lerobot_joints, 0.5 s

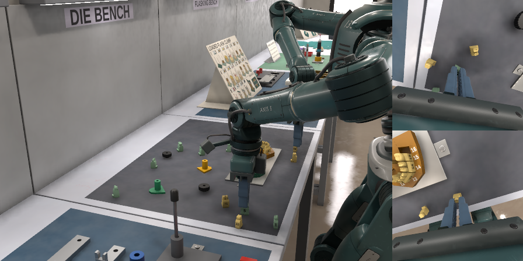R joints 100 16 -126 134 -107 60 126, 242 -68 894, 0 0 -100, -12 -99 0, 7. L joints 100 86 -125 128 74 -70 -130, 303 357 895, 0 0 -100, 10 -99 0, 5. Torso joints 441. Base. Camera 100 1180 1355, 34 -88 -33, -93 -36 -1
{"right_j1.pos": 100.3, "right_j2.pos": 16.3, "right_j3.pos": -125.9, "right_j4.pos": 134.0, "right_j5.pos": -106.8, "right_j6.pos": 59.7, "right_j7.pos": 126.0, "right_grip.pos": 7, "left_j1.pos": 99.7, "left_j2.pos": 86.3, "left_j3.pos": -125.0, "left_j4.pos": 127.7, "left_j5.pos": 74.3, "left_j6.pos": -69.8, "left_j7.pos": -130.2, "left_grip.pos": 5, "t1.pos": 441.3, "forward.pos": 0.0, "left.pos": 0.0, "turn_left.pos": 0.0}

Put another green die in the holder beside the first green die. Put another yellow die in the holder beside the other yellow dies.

{"right_j1.pos": 100.3, "right_j2.pos": 16.3, "right_j3.pos": -126.0, "right_j4.pos": 134.0, "right_j5.pos": -106.9, "right_j6.pos": 59.7, "right_j7.pos": 125.9, "right_grip.pos": 0, "left_j1.pos": 101.3, "left_j2.pos": 82.3, "left_j3.pos": -121.0, "left_j4.pos": 132.5, "left_j5.pos": 77.4, "left_j6.pos": -74.5, "left_j7.pos": -106.2, "left_grip.pos": 0, "t1.pos": 441.3, "forward.pos": 0.0, "left.pos": -0.1, "turn_left.pos": 0.0}
